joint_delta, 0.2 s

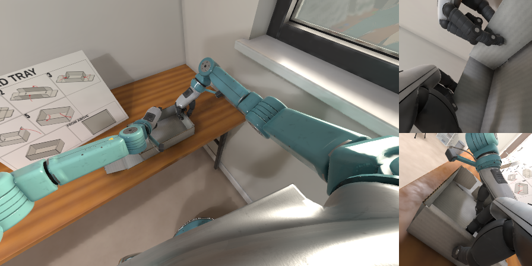R joints 62 14 -32 51 78 -89 -80, 571 -122 44, -2 12 -99, -11 99 13, 1, tips 16 37 124, 17 60 124, 7 45 63. L joints 70 21 -94 87 -7 -46 67, 611 0 33, 54 -1 -84, -68 59 -44, 54, tips 3 -1 123, 12 -95 125, 6 -43 74. Torso joints 263. Base. Camera 150 -26 527, 53 -21 -82, -37 -93 0

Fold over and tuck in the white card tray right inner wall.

R499494534445544497440499t500508498i501494498m500500500 L480496503476469524521498t513500501i502505501m500500499 B500500500
